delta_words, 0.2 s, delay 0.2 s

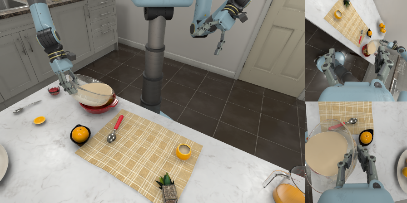R -302 510 635, 39 83 -39, -51 -15 -85, 7. L 243 306 730, -53 71 -47, -79 -61 -2, 104. Camera 1454, 5 65 76, 100 -7 0

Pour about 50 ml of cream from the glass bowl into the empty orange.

R right 1 up 3 away 2 tipaway 2 tipright 1 close 6 L away 1
